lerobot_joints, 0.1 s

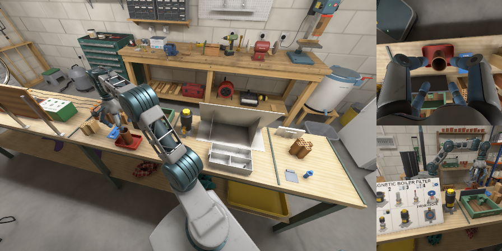R joints 2 -16 34 64 -1 81 23, 679 112 178, 1 0 -100, 99 -13 1, 75, tips 0 -47 157, 47 0 157, 0 47 157, -47 0 157. Torso joints 588. Base. Camera 7 118 712, 59 -40 -71, -56 -83 0
{"j1.pos": 2.1, "j2.pos": -16.4, "j3.pos": 34.4, "j4.pos": 63.9, "j5.pos": -1.3, "j6.pos": 81.3, "j7.pos": 22.9, "grip.pos": 47, "thumb_x.pos": 0.0, "thumb_y.pos": -46.8, "thumb_z.pos": 156.9, "index_x.pos": 46.5, "index_y.pos": 0.0, "index_z.pos": 157.2, "middle_x.pos": 0.0, "middle_y.pos": 46.8, "middle_z.pos": 157.0, "ring_x.pos": -46.9, "ring_y.pos": 0.0, "ring_z.pos": 157.4, "t1.pos": 587.8, "forward.pos": 0.0, "left.pos": 0.0, "turn_left.pos": 0.0}

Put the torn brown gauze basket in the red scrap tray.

{"j1.pos": 1.1, "j2.pos": -15.7, "j3.pos": 34.9, "j4.pos": 59.1, "j5.pos": 1.8, "j6.pos": 86.0, "j7.pos": 20.2, "grip.pos": 46, "thumb_x.pos": 0.0, "thumb_y.pos": -46.8, "thumb_z.pos": 156.9, "index_x.pos": 46.6, "index_y.pos": 0.0, "index_z.pos": 157.1, "middle_x.pos": 0.0, "middle_y.pos": 46.6, "middle_z.pos": 157.0, "ring_x.pos": -47.6, "ring_y.pos": 0.0, "ring_z.pos": 157.3, "t1.pos": 587.7, "forward.pos": 0.0, "left.pos": 0.0, "turn_left.pos": 0.0}
